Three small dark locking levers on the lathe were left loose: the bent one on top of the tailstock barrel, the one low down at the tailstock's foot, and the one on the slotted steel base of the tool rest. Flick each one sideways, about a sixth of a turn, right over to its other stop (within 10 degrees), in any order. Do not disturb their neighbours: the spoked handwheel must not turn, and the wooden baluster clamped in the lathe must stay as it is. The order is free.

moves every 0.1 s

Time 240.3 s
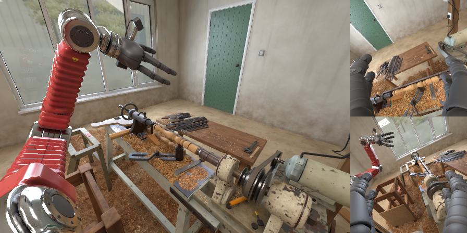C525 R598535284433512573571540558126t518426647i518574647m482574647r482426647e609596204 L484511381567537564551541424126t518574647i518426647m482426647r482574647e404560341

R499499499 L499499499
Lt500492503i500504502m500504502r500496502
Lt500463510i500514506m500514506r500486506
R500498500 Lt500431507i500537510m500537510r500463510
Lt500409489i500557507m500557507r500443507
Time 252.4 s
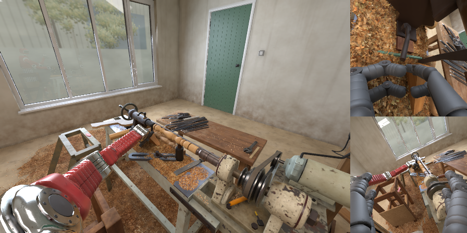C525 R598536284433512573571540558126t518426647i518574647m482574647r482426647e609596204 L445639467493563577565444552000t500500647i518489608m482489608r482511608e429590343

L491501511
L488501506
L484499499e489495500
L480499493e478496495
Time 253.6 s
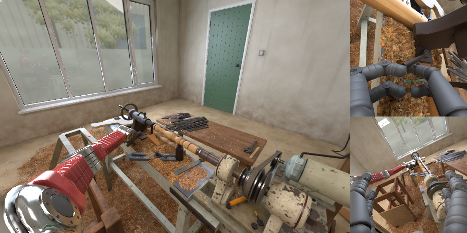C525 R598536284433512573571540558126t518426647i518574647m482574647r482426647e609596204 L422640468493563577565444551000t500501647i518489608m482489608r482511608e421585343

L479497507t502494498
L483497506t502494498
L486497504
hold
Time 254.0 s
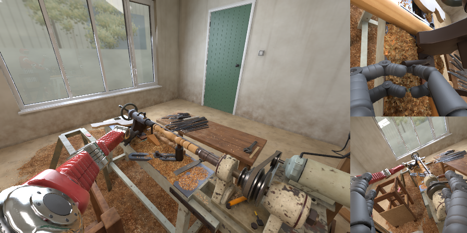C525 R598536284433512573571540558126t518426647i518574647m482574647r482426647e609596204 L418640470494563577565444551000t500499646i518489608m482489608r482511608e425583345

Lt502496499
hold
L489496500t502497500
L493494495
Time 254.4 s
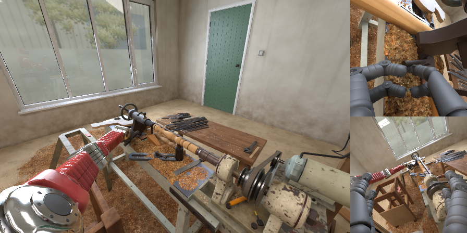C525 R598536284433512573571540558126t518426647i518574647m482574647r482426647e609596204 L418640470494563577565444551000t499500646i518489608m482489608r482511608e424583345

L499491489t503497500
L509485481
L519481475500499499500
L525476473499497497500t499502500
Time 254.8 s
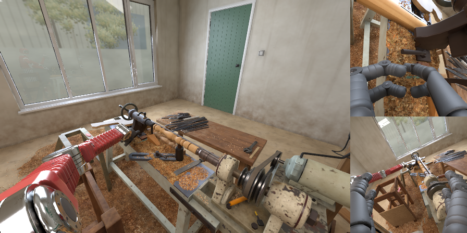C525 R598536284433512573571540558126t518426647i518574647m482574647r482426647e609596204 L423634462492563577564444552000t502497646i518489608m482489608r482511608e411581339

L527468474499494495500t498503501
L527459476499492493500e481484493
L527455477499490493500e487485496
L525455478499490493500e492486500
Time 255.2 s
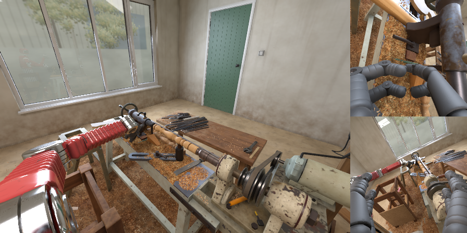C525 R598536284433512573571540558126t518426647i518574647m482574647r482426647e609596204 L435618452489565576552439560000t500500647i518489608m482489608r482511608e402575335

L525455479499490493500
L523458484499491493500
L521460491499493494500
L517467502499495496500
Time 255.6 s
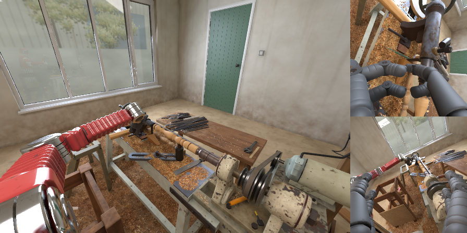C525 R598535284433512573571540558126t518426647i518574647m482574647r482426647e609595204 L444602447486566573539436566000t500500647i518489608m482489608r482511608e402570337

L512472512
L510477517e525509514
L508481516e524510512
L506485513
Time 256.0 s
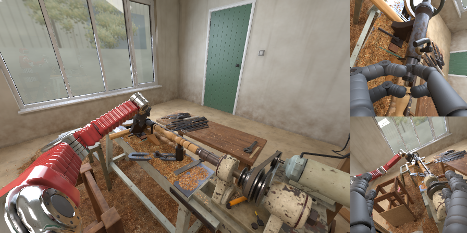C525 R598535284433512573571540558126t518426647i518574647m482574647r482426647e609596204 L448593453486567573538436567000t500500647i518489608m482489608r482511608e411572343

L503491507
hold
L499498499
hold
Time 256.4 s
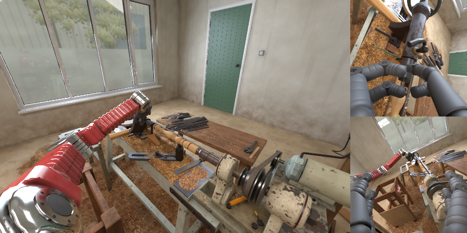C525 R598535284433512573571540558126t518426647i518574647m482574647r482426647e609596204 L448592454486567573538436567000t500500647i518489608m482489608r482511608e414572344

hold
L497500506
L494501513
L492502516
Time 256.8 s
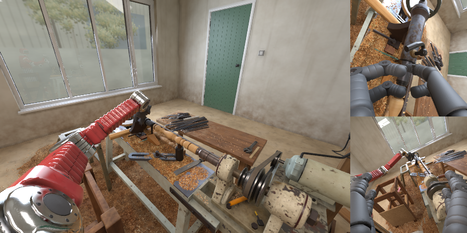C525 R598535284433512573571540558126t518426647i518574647m482574647r482426647e609596204 L447592458486567573538436567000t500500647i518489608m482489608r482511608e416572345

L491502516
L487501513
L484500510
L481500510
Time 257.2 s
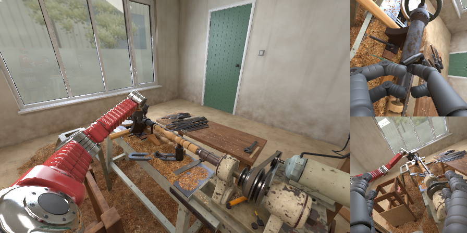C525 R598535284433512573571540558126t518426647i518574647m482574647r482426647e609596204 L442594463486567573538436567000t500500647i518489608m482489608r482511608e419572347

L480499511
L478498515t501500500
L475498520
L479499523
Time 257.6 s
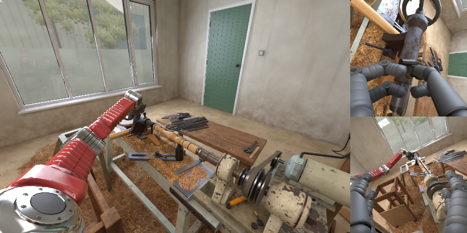C525 R598536284433512573571540558126t518426647i518574647m482574647r482426647e609596204 L436594470487567573538436566000t499497646i518489608m482489608r482511608e422571349

L484499523t501503501
L487499521
L488500518t501507503
L488500512
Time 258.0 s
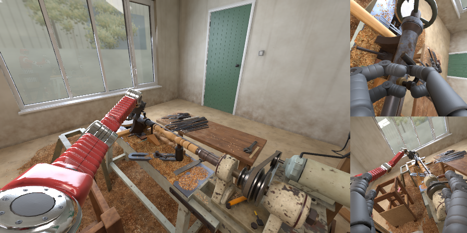C525 R598536284433512573571540558126t518426647i518574647m482574647r482426647e609596205 L435593477487567573538436566000t500492642i518489608m482489608r482511608e432567353

Lt501510505
hold
Lt501512506
L489500503t501513507e497494500
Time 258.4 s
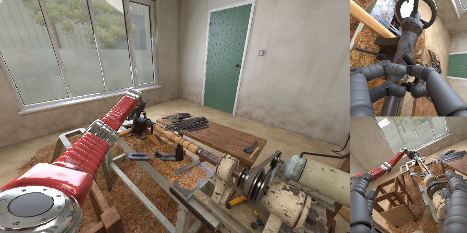C525 R598536284433512573571540558126t518426647i518574647m482574647r482426647e609596205 L435593477486567573538436566000t500491642i518489608m482489608r482511608e433567354

L489497496t501515507e483496496
L490492487t501516508e470498491
L494487475500499499500t501517507e458498484
L499481465t501514506
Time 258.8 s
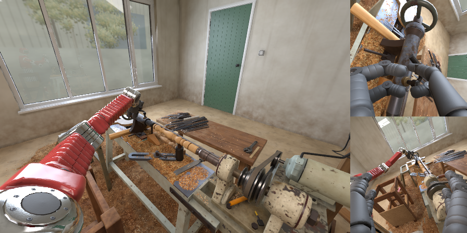C525 R598535284433512573571540558126t518426647i518574647m482574647r482426647e609595204 L433590469485567573537435567003t501508650i518489608m482489608r482511608e421566349

L502475457t500502501
L503470453t499492497
L505470454t499490496
L506472457e467429475
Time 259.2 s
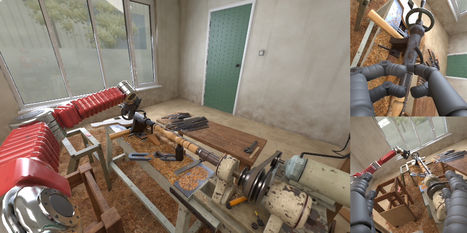C525 R598535284433512573571540558126t518426647i518574647m482574647r482426647e610595204 L435578451485566574537435566000t500502648i518489608m482489608r482511608e401550340

L505480465e480441479
L502486474t500499499e489462485
L500492485
L500497494
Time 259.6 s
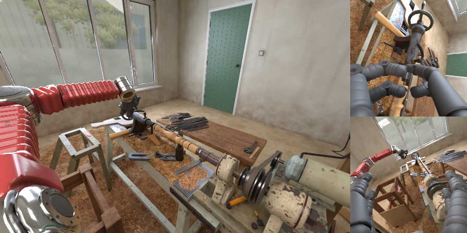C525 R598536284433512573571540558126t518426647i518574647m482574647r482426647e609596204 L435574442485567573537435567000t500500647i518489608m482489608r482511608e395532333

hold
hold
hold
hold
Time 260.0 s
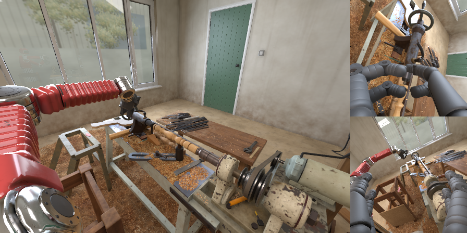C525 R598536284433512573571540558126t518426647i518574647m482574647r482426647e609596204 L436574442486567573537435567000t500500647i518489608m482489608r482511608e395532333

hold
hold
hold
hold
